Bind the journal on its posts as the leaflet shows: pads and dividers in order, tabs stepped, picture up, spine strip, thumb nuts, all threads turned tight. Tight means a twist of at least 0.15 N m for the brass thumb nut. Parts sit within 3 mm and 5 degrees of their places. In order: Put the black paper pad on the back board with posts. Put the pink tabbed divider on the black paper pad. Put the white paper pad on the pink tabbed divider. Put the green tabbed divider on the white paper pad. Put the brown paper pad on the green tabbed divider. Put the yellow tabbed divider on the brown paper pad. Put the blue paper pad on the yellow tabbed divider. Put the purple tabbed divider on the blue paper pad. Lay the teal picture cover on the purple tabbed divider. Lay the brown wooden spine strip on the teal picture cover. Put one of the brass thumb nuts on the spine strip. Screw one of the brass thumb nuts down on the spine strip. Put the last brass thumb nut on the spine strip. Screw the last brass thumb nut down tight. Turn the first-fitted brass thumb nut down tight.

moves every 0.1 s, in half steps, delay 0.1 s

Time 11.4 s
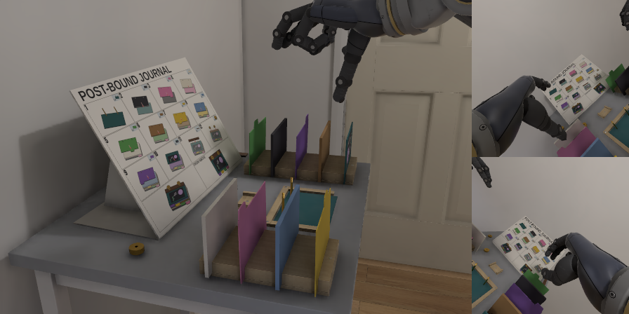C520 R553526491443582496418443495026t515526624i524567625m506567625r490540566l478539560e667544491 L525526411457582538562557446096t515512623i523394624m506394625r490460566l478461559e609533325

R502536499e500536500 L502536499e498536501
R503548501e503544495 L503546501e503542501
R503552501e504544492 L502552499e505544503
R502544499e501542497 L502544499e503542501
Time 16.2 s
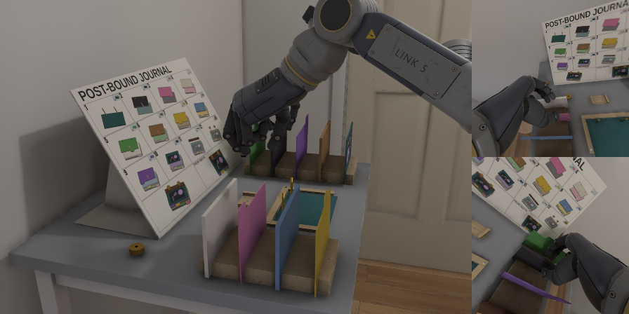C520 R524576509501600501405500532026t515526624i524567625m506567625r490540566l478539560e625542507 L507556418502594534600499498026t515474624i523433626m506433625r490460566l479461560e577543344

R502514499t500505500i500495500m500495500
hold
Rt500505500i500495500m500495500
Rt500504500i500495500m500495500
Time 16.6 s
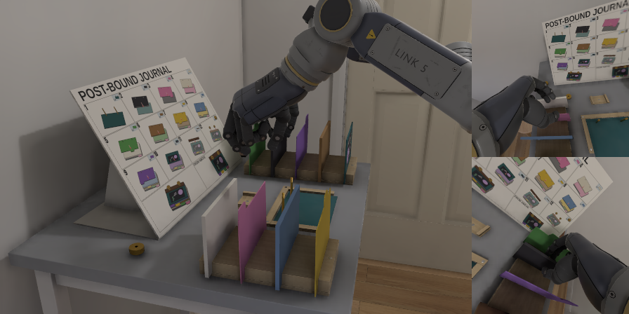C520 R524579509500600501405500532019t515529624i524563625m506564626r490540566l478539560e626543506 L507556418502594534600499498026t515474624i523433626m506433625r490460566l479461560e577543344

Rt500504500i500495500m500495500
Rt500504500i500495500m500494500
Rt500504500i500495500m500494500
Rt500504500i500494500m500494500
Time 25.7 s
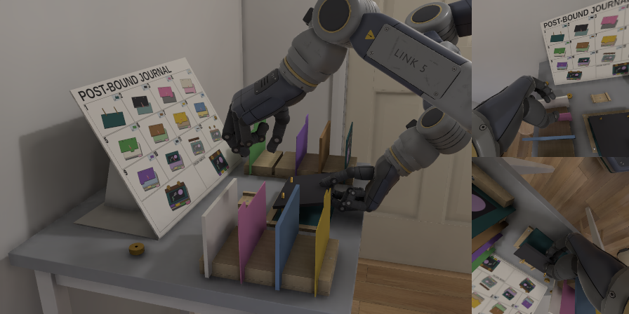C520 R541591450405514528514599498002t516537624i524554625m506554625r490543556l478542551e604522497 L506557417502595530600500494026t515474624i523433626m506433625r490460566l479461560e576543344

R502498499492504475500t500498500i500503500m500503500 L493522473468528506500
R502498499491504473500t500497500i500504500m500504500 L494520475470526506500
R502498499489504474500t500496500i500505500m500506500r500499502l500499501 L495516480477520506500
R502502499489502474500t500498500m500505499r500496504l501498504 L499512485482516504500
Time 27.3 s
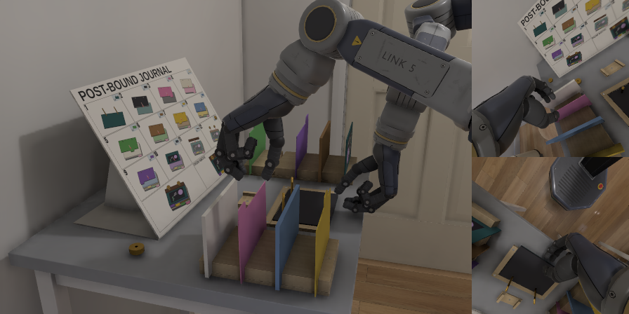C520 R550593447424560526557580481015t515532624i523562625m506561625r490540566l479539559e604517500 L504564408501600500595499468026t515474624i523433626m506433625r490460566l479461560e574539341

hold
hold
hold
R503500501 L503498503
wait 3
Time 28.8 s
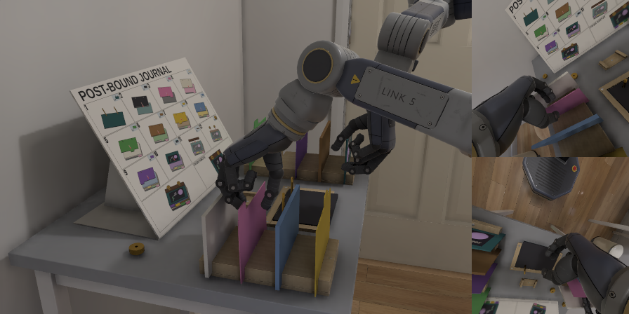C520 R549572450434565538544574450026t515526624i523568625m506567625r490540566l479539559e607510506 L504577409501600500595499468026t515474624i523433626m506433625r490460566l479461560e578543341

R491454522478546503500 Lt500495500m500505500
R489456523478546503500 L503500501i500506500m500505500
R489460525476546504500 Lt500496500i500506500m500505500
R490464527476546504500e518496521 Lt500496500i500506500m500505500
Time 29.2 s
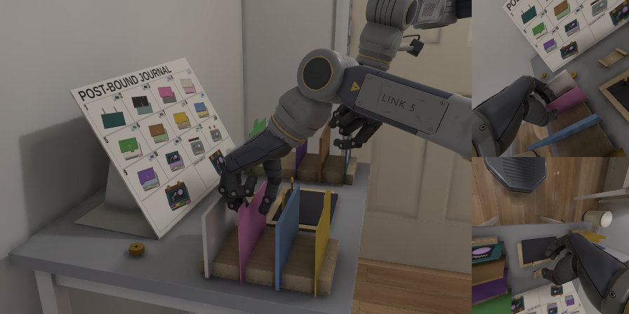C520 R547563456448571547520564425026t515526624i523568625m506567625r490540566l479539559e610510510 L504579409501600500595499468016t515469624i523439626m506438625r490460566l479461560e578544341

R489468529476546504500 Lt500496500i500506500m500505500
R487468532476546504500 L502498499t500496500i500506500m500505500
R487472532476546504500 Lt500496500i500506500m500505500
R487474532476546504500 Lt500496500m500505500
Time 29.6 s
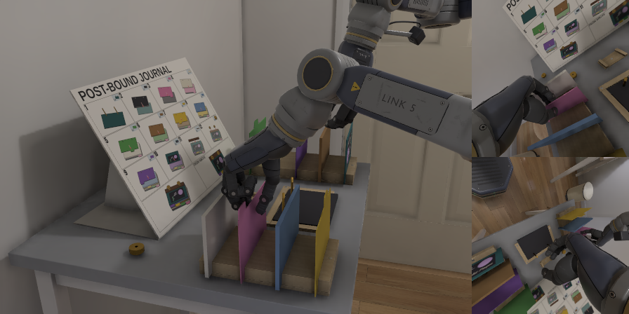C520 R544556462463579549489548413026t515526624i523568625m506567625r490540566l479539559e614510515 L504579409501600500595499468004t515464624i524446626m506445625r490460566l479461560e578544341

R486476534476546504500 Lt500496500m500504500
R487478536476546504500e517508513 L502494499t500498499i500504498m500501499
R489482535478546503500e517506513 L502478499t500493497i499506498m500502498r500500499l500500499
R489484535478546503500e516508511 L503456501t501487495i498508497m500505497r500500497l501500497
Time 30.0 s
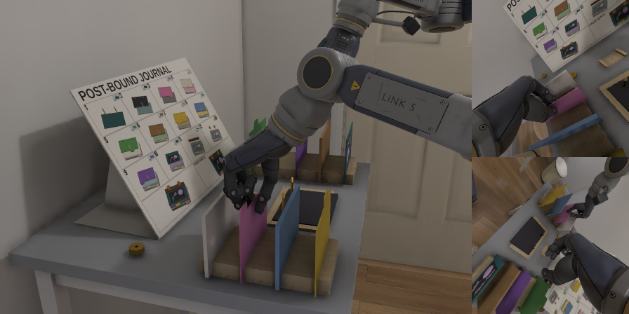C520 R541551470478587543457531415026t515526624i523568625m506567625r490540566l479539559e619512519 L504578409501600500595499468000t515463625i524449626m506448625r490460566l479461560e578544341

R489486535476544504500e519510513 L503432501t501486495i497508497
R487490536476546504500 L502414499i497508497r500500497l501499497
R489492535476546504500 L502396499m499506497r500500497l501500497e466450501
R491492535476546504500 L504388499498502501500r500500497l500500498e463440502
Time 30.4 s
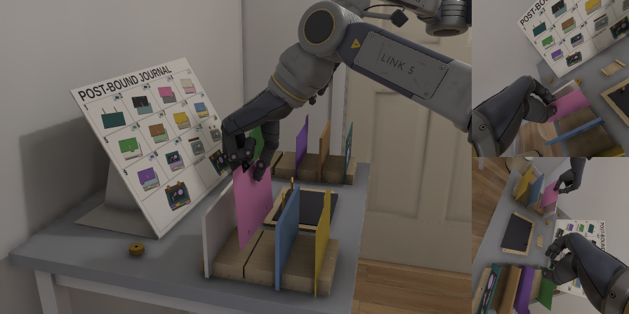C520 R539549477490594532428516432026t515526624i523568625m506567625r490540566l479539559e623515522 L504562409500600500595500469000t515461624i524450626m507448625r490460562l479461556e574539341

R491494535477546506500 L505402503492510503500r500500497l500500498e466442505
R490498533479546505500 L506428504485520505500
R489500531478546503500 L506454506475528508500t502486495m499505497r500499497l500499498
R491502530476546504500 L510474509470536510500
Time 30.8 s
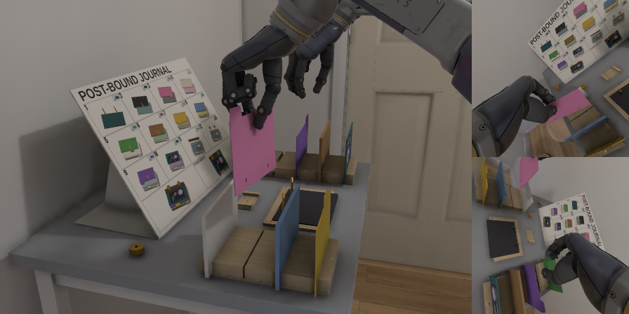C520 R536549485496598517408503460026t515526624i523568625m506567625r490540566l479539559e627518523 L504543409497600492591500459000t515461624i523450626m506449625r490460559l479461554e567527342

R493502530476546504500 L515484514470540510500
R494504527476546504500e513516502 L520486516470540510500r500499499l500499499
R495506523476546504500 L525488519468538511500
R497508522476544504500 L526490521468538511500
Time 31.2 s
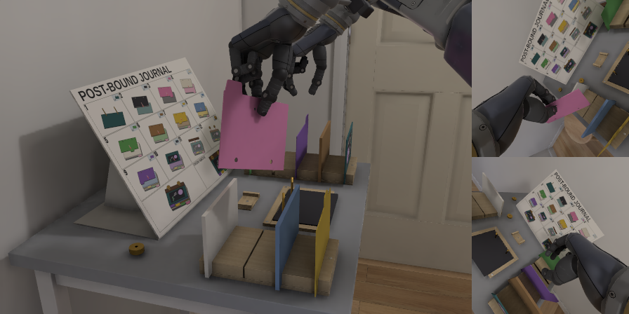C520 R534550490496600499400496495026t515526624i523568625m506567625r490540566l479539559e630523524 L507539412483594471575493434000t515461624i523450626m506449624r490459557l478459552e564520343

R496510520476546504500 L529492522470540510500r499499499l500499499
R498512518476546504500 L531496523469540508500e490474514
R500512513478546503500 L534498525470540510500e490472514
R501512510478544503500 L536500526470540510500
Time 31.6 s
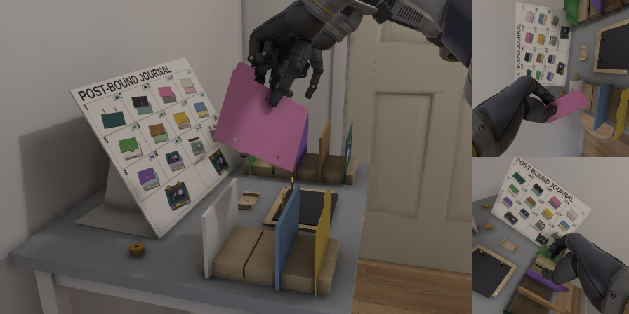C520 R533553495489598481406496535026t515526624i523568625m506567625r490540566l479539559e633530522 L513538417462582456550478416000t515461624i523450626m506449624r490458556l478458551e562514346

R502512506480538503500 L537502528470538510500
R501510504485530501500 L537504528470538510500
R503508501490520501500e501506496 L539506529468540511500
R502508499494512502500 L541510528468540511500
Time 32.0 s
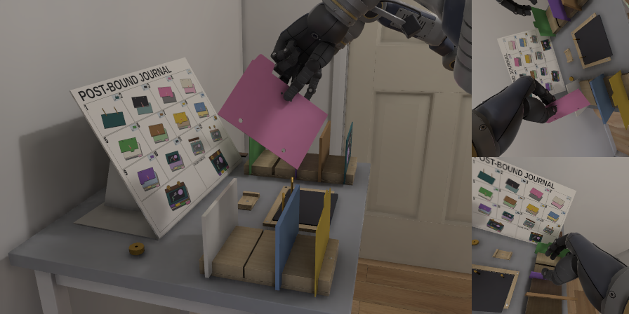C520 R533555495483595473416500555026t515526624i523568625m506567625r490540566l479539559e634534520 L519538423445568453529463412000t515461624i523450626m506449624r490458556l478458551e560511349

R502504499498506501500 L541512528470540510500
L541514528470538510500
L541518526470538510500
R502498499500500500500 L541522526469540508500
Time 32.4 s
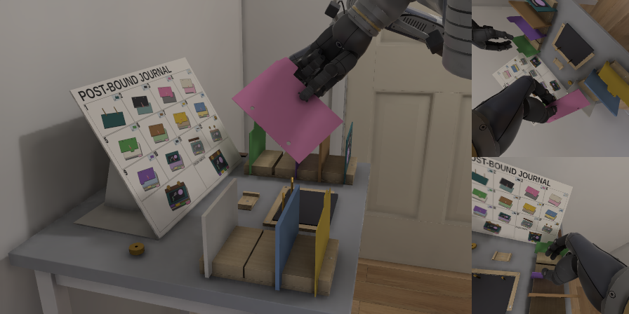C520 R533556495481594472419501558026t515526624i523568625m506567625r490540566l479539559e635534520 L527540430425552458507443418000t515461624i523450626m506449624r490458556l478458551e559508355

L539524527469540508500e496484527
L538526525470538510500
L537530523470538510500
L537534521470540510500
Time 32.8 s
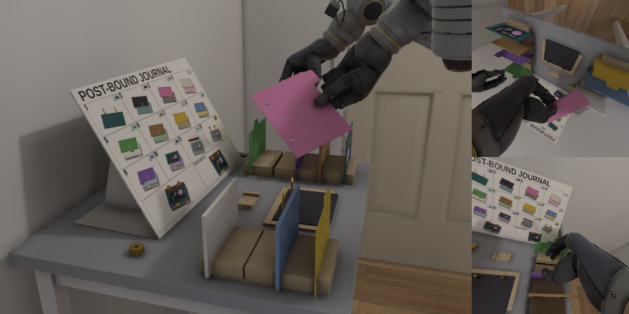C520 R533556496481594472419501558026t515526624i523568625m506567625r490540566l479539559e635534520 L535546436411537472490425435000t515461624i523450626m506449624r490458556l478458551e558505361

L534536520470540510500
L532540521470540510500
L529542518468540511500
L528546514468538511500
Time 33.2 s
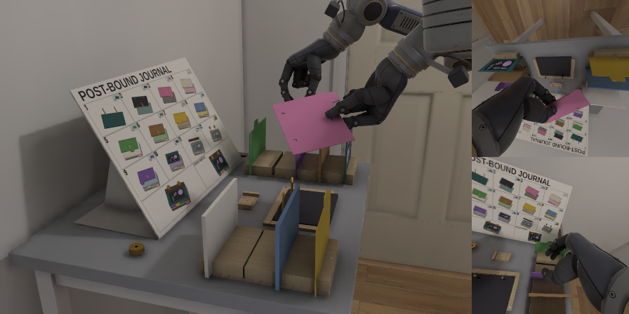C520 R533556496481594472419501558026t515526624i523568625m506567625r490540566l479539559e635534520 L542554442403525494480411460000t515461624i523450626m506449624r490458556l478458551e558504367

L525550513470538510500e501494527
L521554512469540508500e503496528
L518556509469540508500
L515560506472536510500
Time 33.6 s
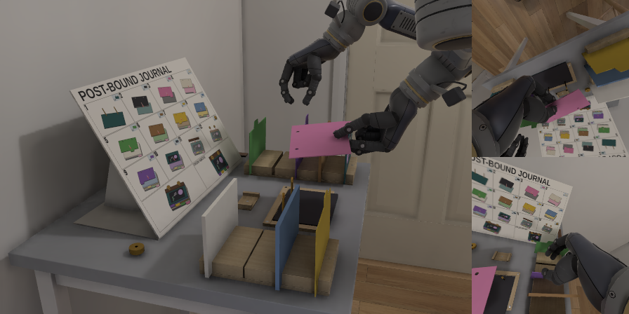C520 R533556496481594472419501558026t515526624i523568625m506567625r490540566l479539559e634535520 L547565446403518518480403490000t515461624i523450626m506449624r490458556l478458551e559504373

L511564502481526506500
L510562503490514501500
L506550500
L504536499500500500500
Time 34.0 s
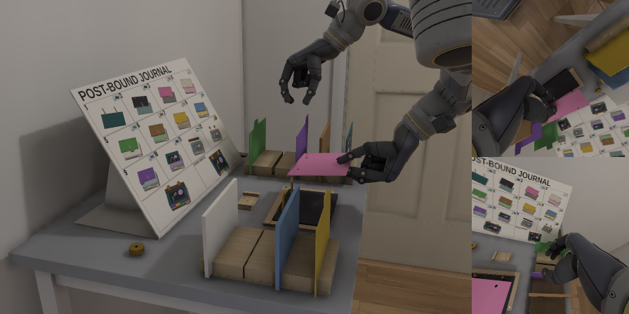C520 R533556496481594472419501558026t515526624i523568625m506567625r490540566l479539559e634534520 L549579448407517532483402505000t515461624i523450626m506449624r490458556l478458551e560508377

L501520497
L502504499500500500500t503486495i498508497m500504498r500499500
hold
L501498497
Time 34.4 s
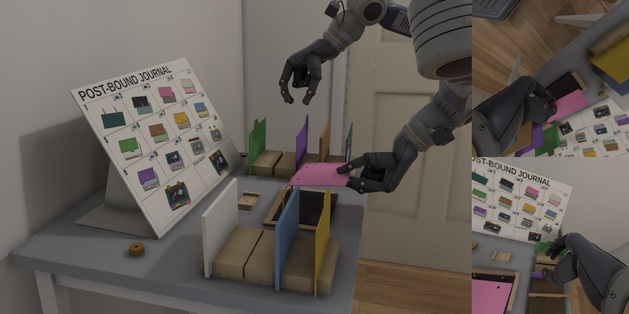C520 R533556496481594472419501558026t515526624i523568625m506567625r490540566l479539559e634534520 L549583448407517532484401506000t515461624i524450626m506448625r490457556l478458551e561511379

hold
hold
R501498496 L501500496
hold
R503498495
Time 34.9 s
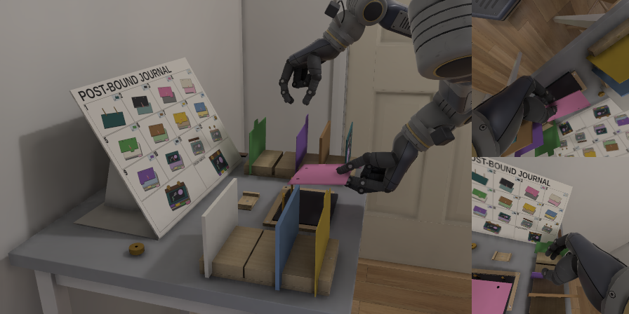C520 R533556495481594472419501558026t515526624i523568625m506567625r490540566l479539559e634534520 L549583448407517532484402506000t515461624i524451625m506448625r490457556l478458551e561511378

L501498497
hold
hold
L492504501506498494500
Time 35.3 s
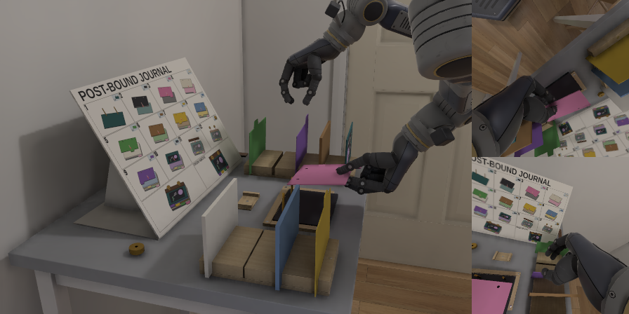C520 R533556495481594472419501558026t515526624i523568625m506567625r490540566l479539559e634534520 L549583447407517532484402506000t515461624i524451625m506448625r490457556l478458551e561511378

L482510504511496490500
L478512503511496488500
L478510503508498491500
L480506505505498496500
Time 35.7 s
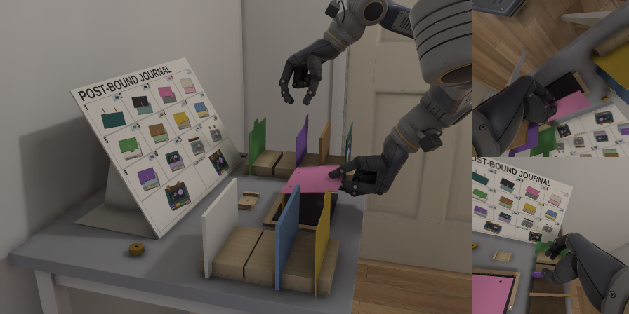C520 R533556495481594472419501558026t515526624i523568625m506567625r490540566l479539559e634534520 L545586448407522530476403499000t515461624i524451625m506448625r490457556l478458551e560512374

L486504503
L494504500
L499504498
L502506499
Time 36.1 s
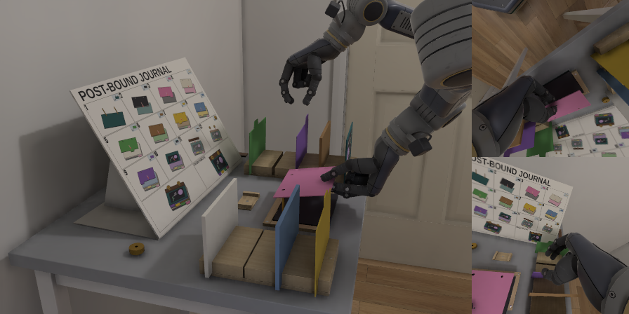C520 R533556495481594472419501558026t515526624i523568625m506567625r490540566l479539559e634534520 L542587449407523530475403497000t515461624i524451625m506448625r490457556l478458551e560513373

L502508499e501498508
L501508497e499496504
L501506497e501502502
L501506497e502508499
